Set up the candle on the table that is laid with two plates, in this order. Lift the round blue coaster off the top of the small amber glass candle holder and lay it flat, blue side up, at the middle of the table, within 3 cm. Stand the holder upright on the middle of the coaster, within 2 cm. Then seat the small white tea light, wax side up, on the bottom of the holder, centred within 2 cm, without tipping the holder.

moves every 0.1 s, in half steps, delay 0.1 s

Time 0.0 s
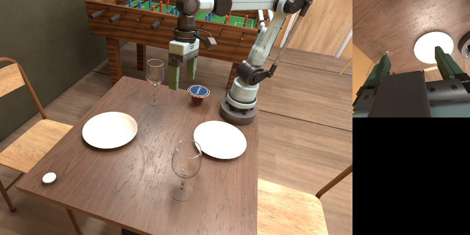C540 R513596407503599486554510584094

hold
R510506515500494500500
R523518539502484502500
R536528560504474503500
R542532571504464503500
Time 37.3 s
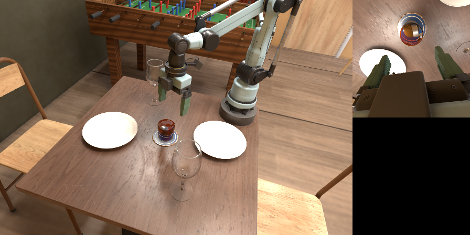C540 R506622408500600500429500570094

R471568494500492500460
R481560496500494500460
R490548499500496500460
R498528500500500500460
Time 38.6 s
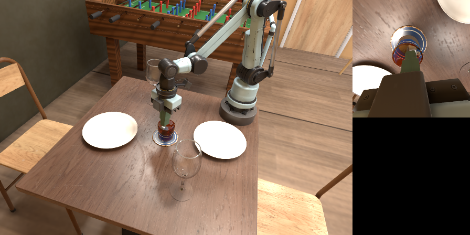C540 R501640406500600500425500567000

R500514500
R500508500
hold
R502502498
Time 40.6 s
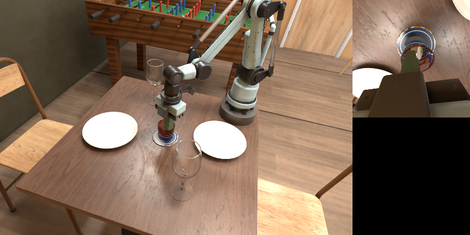C540 R505643403499600500425500567000

R502494500
R500490500
R498484502
R496478502
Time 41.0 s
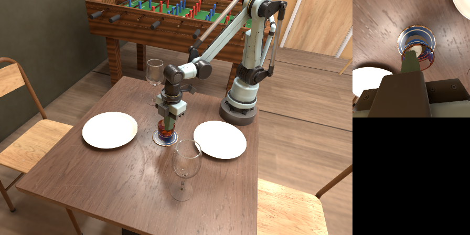C540 R505642403500600500425500567000

R496470502
R496468502
R498478502
hold
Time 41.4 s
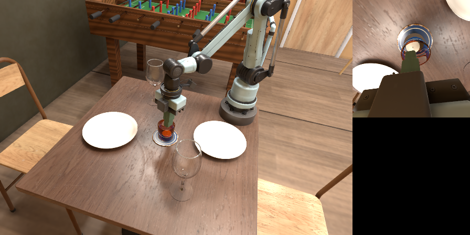C540 R504637403500600500425500567000

R500498500
hold
hold
R500478500500500500540
R502452502500500500540
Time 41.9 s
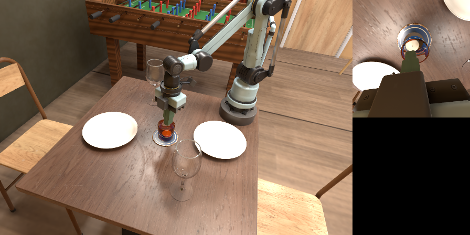C540 R504635404500600500425500567000

R515426508500500500540
R528416515500500500540
R533420518500500500540
R530436516500500500540
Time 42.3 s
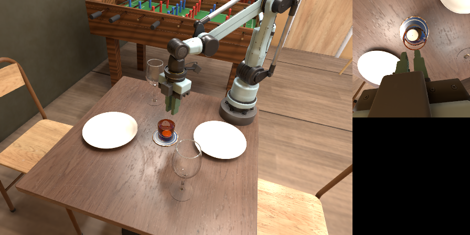C540 R508621405500600500425500567022

R519462510500500500540
R509484505500500500540
R502498500500500500536
hold
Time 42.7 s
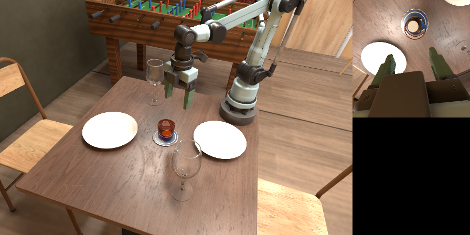C540 R511614407499600500425500567079

hold
hold
hold
hold
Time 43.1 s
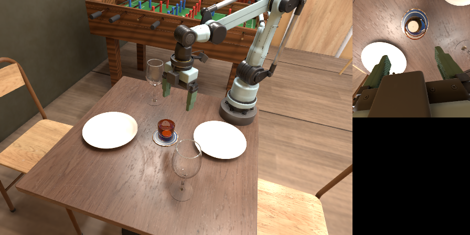C540 R511614407499600500425500567094

hold
hold
hold
hold
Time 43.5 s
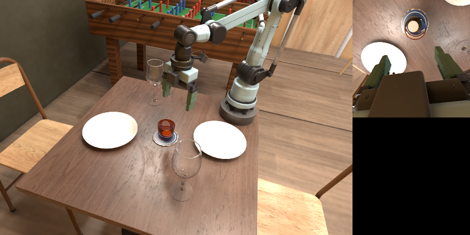C540 R511614407499600500425500567094

done
